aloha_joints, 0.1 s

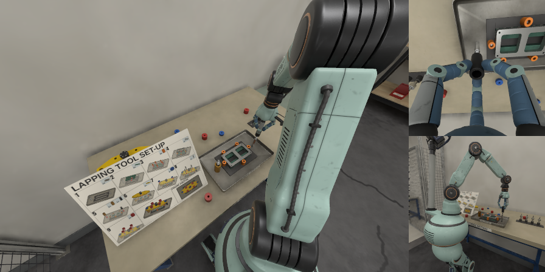R joints 50 19 111 7 46 -111, 285 -344 160, 0 -1 -100, 56 83 0, 18, tips 0 -17 146, 15 9 146, -14 9 146. Torso joints 287. Base. Camera 35 166 694, 53 -37 -77, -57 -82 0
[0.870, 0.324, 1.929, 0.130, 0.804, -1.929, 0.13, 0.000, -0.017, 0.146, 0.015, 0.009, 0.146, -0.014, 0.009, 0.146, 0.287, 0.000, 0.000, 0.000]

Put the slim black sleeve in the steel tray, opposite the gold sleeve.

[0.868, 0.338, 1.925, 0.127, 0.803, -1.926, 0.02, 0.000, -0.005, 0.141, -0.004, 0.000, 0.136, 0.002, -0.001, 0.137, 0.287, 0.000, 0.000, 0.000]
